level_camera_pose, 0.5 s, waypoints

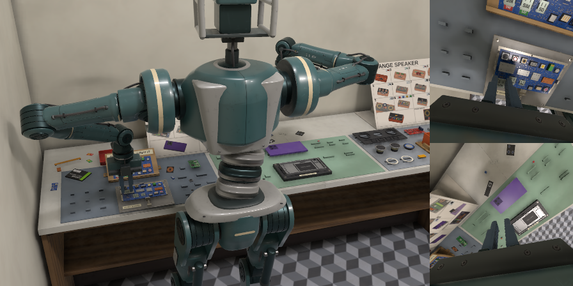R 264 712 1670, -1 100 1, 97 1 -24, 15. L -299 906 1326, 0 100 0, 96 0 28, 17. Base. Camera 953, 0 48 88, 100 -1 0
R566678668499600501597501476015 L425726582500600500596500528017 B500500500

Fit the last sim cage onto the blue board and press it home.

L425729581500600500596500527015
